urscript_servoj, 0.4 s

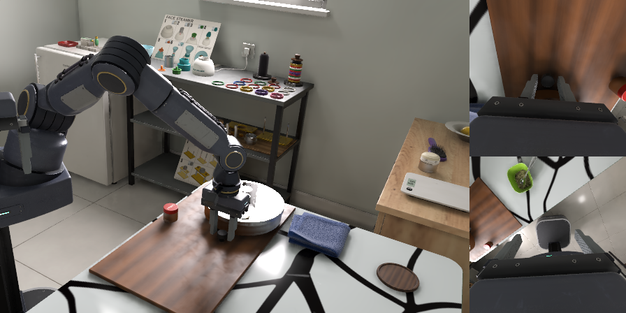R joints -27 39 21 73 -27 86 52, 444 44 328, 0 0 -100, 0 -100 0, 110. L joints 8 56 -62 86 46 50 45, 399 535 35, 0 0 -100, -87 -50 0, 40. Torso joints 494. Base. Camera 1133 45 655, -75 52 -42, 53 84 9
servoj([-0.4793, 0.6752, 0.3647, 1.2824, -0.4689, 1.4959, 0.9000]) # right
rq_move(0) # right
servoj([0.1375, 0.9709, -1.0818, 1.5056, 0.8011, 0.8719, 0.7774]) # left
rq_move(162) # left
set_torso([0.494])
set_base([0.000, 0.000, 0.0000])

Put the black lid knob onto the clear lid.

servoj([0.1385, 0.9712, -1.0816, 1.5048, 0.8005, 0.8729, 0.7773]) # left
rq_move(210) # left
